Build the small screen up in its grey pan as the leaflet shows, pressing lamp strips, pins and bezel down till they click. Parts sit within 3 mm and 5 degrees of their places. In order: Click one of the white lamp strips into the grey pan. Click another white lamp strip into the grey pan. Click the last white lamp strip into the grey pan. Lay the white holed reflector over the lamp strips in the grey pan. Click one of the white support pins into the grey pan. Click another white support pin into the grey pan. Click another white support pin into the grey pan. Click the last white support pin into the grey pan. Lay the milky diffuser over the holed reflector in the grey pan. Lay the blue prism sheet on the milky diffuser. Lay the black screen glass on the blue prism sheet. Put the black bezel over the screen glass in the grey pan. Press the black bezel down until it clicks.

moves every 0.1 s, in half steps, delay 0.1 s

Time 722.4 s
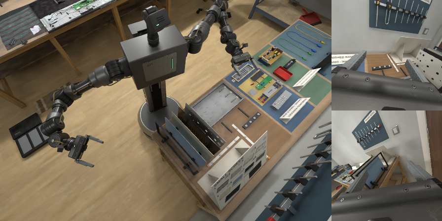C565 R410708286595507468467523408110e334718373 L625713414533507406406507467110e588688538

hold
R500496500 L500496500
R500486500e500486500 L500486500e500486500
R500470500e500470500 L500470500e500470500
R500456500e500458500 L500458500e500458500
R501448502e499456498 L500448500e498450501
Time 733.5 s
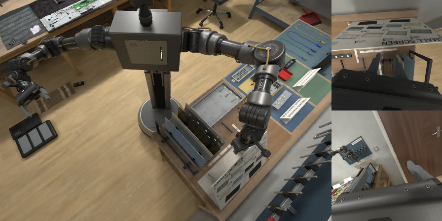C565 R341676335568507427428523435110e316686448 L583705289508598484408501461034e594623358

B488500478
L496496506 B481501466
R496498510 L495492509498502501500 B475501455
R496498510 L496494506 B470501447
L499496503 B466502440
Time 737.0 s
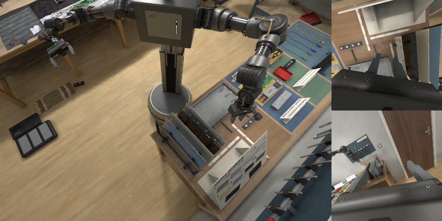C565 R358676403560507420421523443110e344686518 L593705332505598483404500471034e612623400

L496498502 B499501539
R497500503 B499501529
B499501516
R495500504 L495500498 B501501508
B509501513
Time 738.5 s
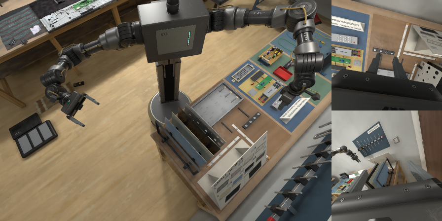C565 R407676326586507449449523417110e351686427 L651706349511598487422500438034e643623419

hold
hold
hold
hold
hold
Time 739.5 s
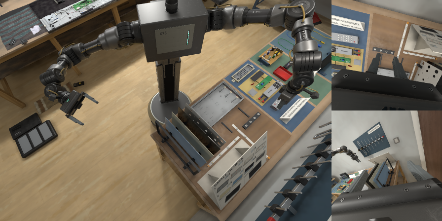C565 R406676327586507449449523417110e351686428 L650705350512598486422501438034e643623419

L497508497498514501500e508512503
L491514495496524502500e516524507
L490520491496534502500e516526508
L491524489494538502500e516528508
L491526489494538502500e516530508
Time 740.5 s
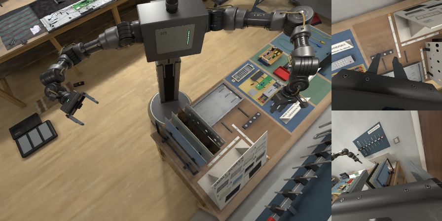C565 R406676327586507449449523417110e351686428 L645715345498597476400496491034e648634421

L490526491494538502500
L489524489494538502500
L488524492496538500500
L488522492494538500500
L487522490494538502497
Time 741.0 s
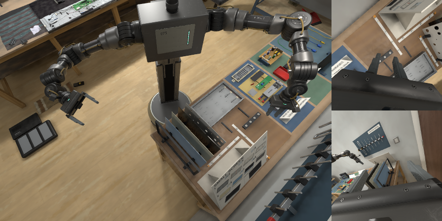C565 R406676327586507449449523417110e351686428 L643721343490596474403496523034e649639421

L490524491494538502497
L488524492496538502500
L487530490496538502500
L484536487494536500500e494530481
L483546485494536500500
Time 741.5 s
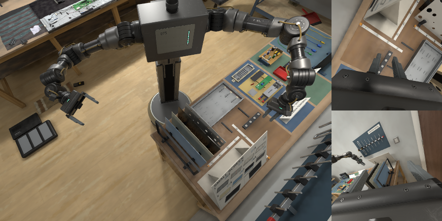C565 R406676327586507449449523417110e351686428 L639729340479595476418496557031e648644417

L483554485496534502500
L480562482496534502500
L477570481494534502500
L476580479494532502500
L475588476496530500500
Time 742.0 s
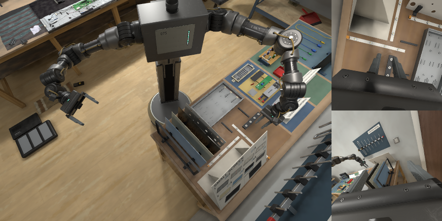C565 R406676327586507449449523417110e351686428 L634746335470593480440498580031e642655407

L474592474496528500500
L476588478496526502500
L481568484496520502500
L487542490497512499500
L494518496
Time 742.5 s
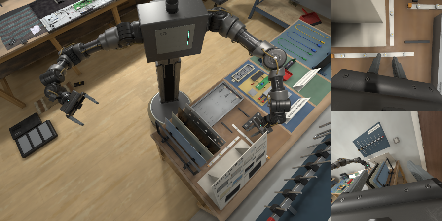C565 R406676327586507449449523417110e351686428 L628765330466593484457499590031e633668397

L497504499500502500500
L502498499
hold
L500500500500500500497
L500504500500500500497
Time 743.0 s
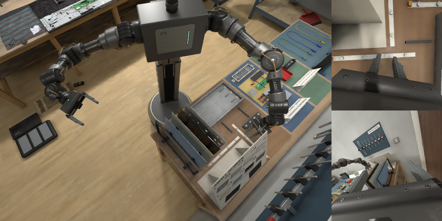C565 R406676327586507449449523417110e351686428 L628766330466593485458500591031e631670396

L497510499500498500497
L495522498
L493534494500498500497
L493540494
L493536494
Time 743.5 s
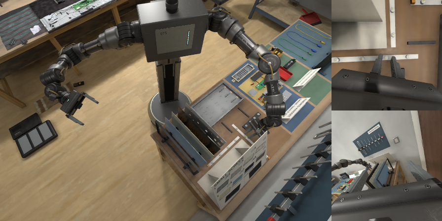C565 R406676327586507449449523417110e351686428 L627772329466593485457499590023e629673394

L497530497
L497522499
L500512500
L500506500
hold
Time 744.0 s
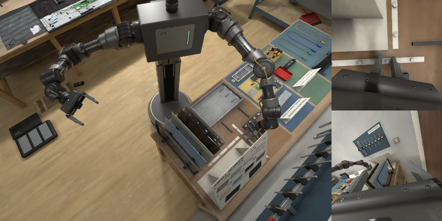C565 R406676327586507449449523417110e351686428 L626777328466593484457500590023e625680393

L500500500500500500497
hold
hold
L500500500500500500497
hold
L500500500500500500497
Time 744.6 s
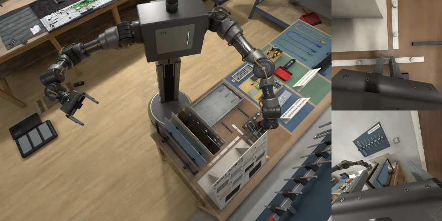C565 R406676327586507449449523417110e351686428 L626777328466593484457500590017e625680393

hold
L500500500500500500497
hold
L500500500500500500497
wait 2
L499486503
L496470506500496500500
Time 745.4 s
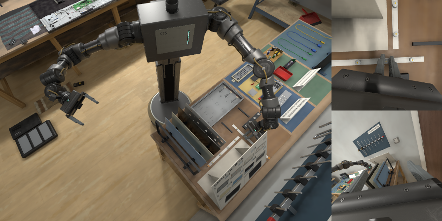C565 R406676327586507449449523417110e351686428 L626777328466593484457499590013e625680393

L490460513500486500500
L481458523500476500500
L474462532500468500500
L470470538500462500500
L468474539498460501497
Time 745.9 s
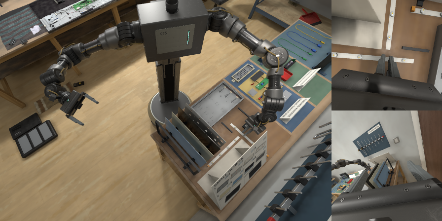C565 R406676327586507449449523417110e351686428 L621767335471593477438500578010e640669404

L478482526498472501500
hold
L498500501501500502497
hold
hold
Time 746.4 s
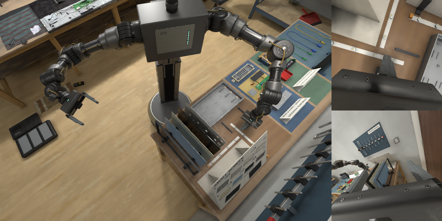C565 R406676327586507449449523417110e351686428 L618765338474593473429500570000e644668410

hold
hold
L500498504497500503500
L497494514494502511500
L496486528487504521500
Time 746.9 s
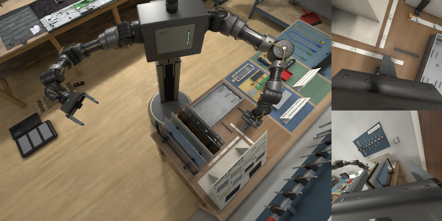C565 R406676327586507449449523417110e351686428 L618765339470591471429499571000e646668412

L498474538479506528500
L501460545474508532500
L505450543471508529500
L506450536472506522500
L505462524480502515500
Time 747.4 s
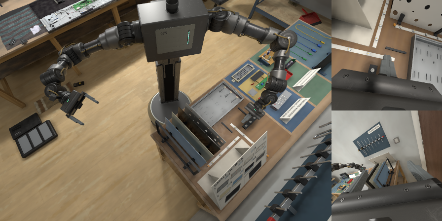C565 R406676327586507449449523417110e351686428 L618754349449573456434499575000e657669435

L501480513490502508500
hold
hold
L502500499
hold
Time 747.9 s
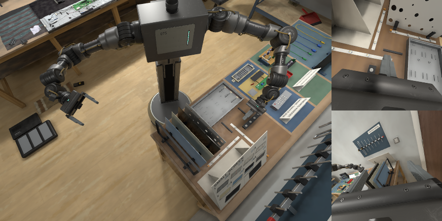C565 R406676327586507449449523417110e351686428 L618752351446570453434500575000e659670439

hold
L500500500500500500510
L504508490500500500507
L510520477500500500517
L519534458
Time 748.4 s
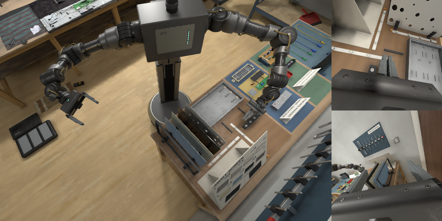C565 R406676327586507449449523417110e351686428 L620754349446570453434500576004e658671436

L529548443500498500524
L531552438
L529550443497498499512
L521536457
L514522475
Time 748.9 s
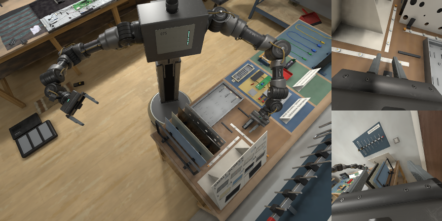C565 R406676327586507449449523417110e351686428 L626765335446569452434500575031e651678423

L508510488
L503504497500500500500
hold
hold
L497506499502500499497
L494512496
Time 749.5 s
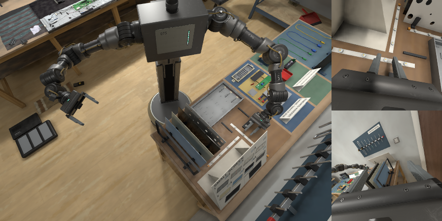C565 R406676327586507449449523417110e351686428 L627767333446569452434500575031e648681419

L491522493500500500500
L490530491500500500497
L492532490
L493530492500500500497
L497524497
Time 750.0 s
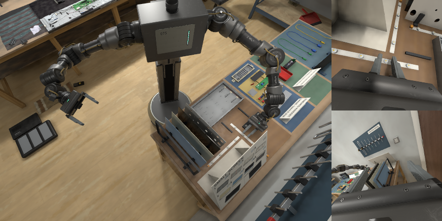C565 R406676327586507449449523417110e351686428 L625773331446570453434500575026e645686416

L497516499
L500508500
hold
hold
L500500500500500500497
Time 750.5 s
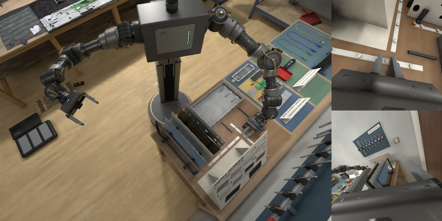C565 R406676327586507449449523417110e351686428 L625777331446569453434500575023e643689415

hold
L500500500500500500497
hold
L500500500500500500497
hold
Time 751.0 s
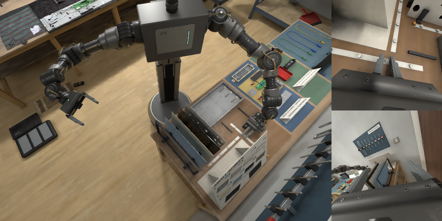C565 R406676327586507449449523417110e351686428 L625777330446569453434500575013e643689415

L500500500500500500497
hold
L500500500500500500497
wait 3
L499484503
L496466506500498500500
L482442520500490500500
L464430538500484500500
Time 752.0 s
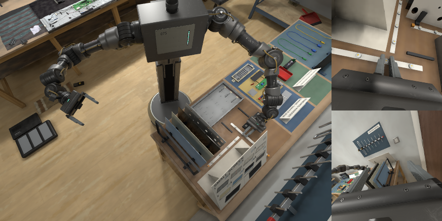C565 R406676327586507449449523417110e351686428 L624772331447570452433500574013e647683419

L453424554498478501500
L450432557500476500500
L449444555500474500500
L451454550500472500500
L458466545501470502500
